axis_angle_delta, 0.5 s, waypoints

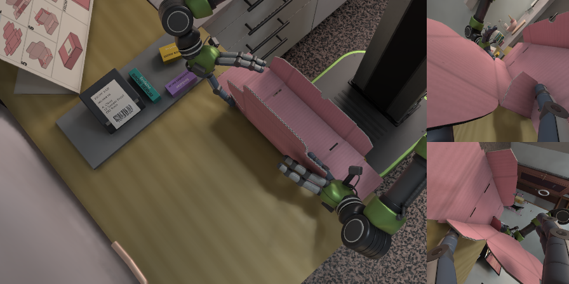R 474 -153 969, -37 85 -37, -56 12 82, 126, tips 0 -75 145, 12 74 147, -12 74 147. L 504 78 956, 3 -99 -13, -60 8 -80, 126, tips 0 74 146, 12 -74 146, -12 -74 147. Base. Camera 773 222 1996, -13 -29 -95, -76 65 -9

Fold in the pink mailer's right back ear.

right position: -3.9 6.5 1.0; rotation: -0.24 0.43 -0.87 20.7; thumb: 0.0 0.0 0.0; index: 0.0 0.0 0.0; middle: 0.0 0.0 0.0
left position: -0.4 0.0 -0.9; rotation: 0.57 -0.82 -0.02 2.1; thumb: 0.0 2.7 -1.8; index: 0.0 0.0 0.0
base: 0.0 0.0 0.0
